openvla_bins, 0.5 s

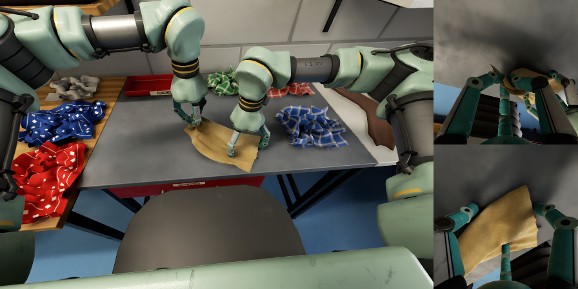R 86 -8 531, 0 62 78, 33 74 -59, 106, tips 0 -61 147, 53 31 147, -53 30 147. L -69 -74 489, 0 62 78, 57 -64 51, 1, tips 0 9 143, 8 -4 144, -6 -6 143. Base. Head -5 51. Camera 1207, 0 -62 -78

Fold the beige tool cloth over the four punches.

128 130 130 128 128 128 191 128 128 128 128 128 128 128 128 128 128 128 128 128 128 128 39 128 128 128 128 128 128 128 128 128 128 128 128 128 128
